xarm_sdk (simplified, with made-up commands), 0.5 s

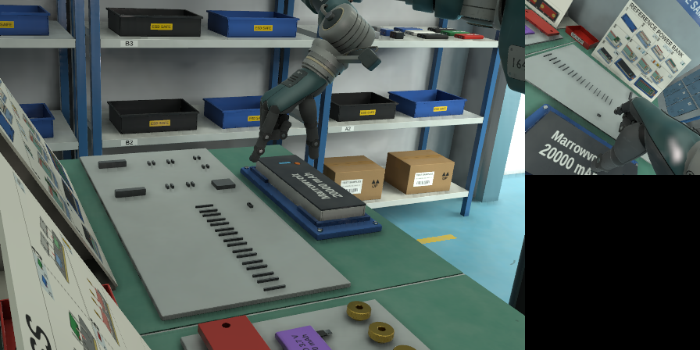R 508 -106 91, 1 2 -100, 100 0 1, 63, tips 20 -6 125, 15 101 125, 6 44 74, -10 40 66, -21 39 60. Base. Camera 987 770 419, -42 -84 -35, -90 43 7
arm.set_servo_cartesian([507.6, -105.6, 91.0, 179.6, -0.9, 89.8])
arm.set_gripper_position(559)
arm.move_thumb(19.9, -5.6, 125.0)
arm.move_index(14.9, 101.4, 125.0)
arm.move_middle(6.0, 43.5, 74.0)
arm.move_ring(-9.8, 40.0, 66.0)
arm.move_little(-20.9, 39.1, 59.7)
base.move(0.0, 0.0, 0.0)

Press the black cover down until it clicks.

arm.set_servo_cartesian([494.0, -104.8, 128.6, 179.5, -0.8, 89.8])
arm.set_gripper_position(610)
arm.move_thumb(15.4, -11.8, 123.1)
arm.move_index(14.7, 105.6, 123.5)
arm.move_middle(6.0, 43.5, 74.1)
arm.move_ring(-9.8, 39.8, 65.8)
arm.move_little(-20.6, 39.1, 59.8)
base.move(0.1, -0.1, 0.0)
